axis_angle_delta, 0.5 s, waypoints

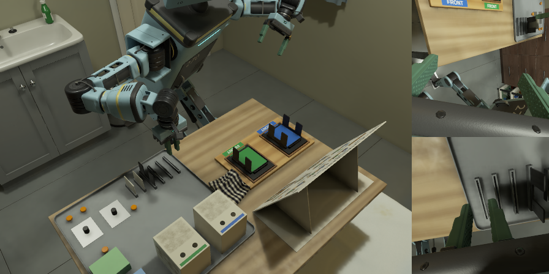R 346 -490 129, 1 0 -100, -25 -97 0, 22. L 410 100 265, -1 -74 -68, -51 -58 63, 110. Base. Camera 971 -1123 1029, -43 57 -69, 82 57 -4

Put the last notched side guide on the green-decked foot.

right position: -9.3 -8.3 -2.0; rotation: -0.11 0.50 0.86 0.9
left position: 0.0 0.0 0.0; rotation: 0.91 -0.32 0.26 0.1
base: 0.0 0.0 0.0
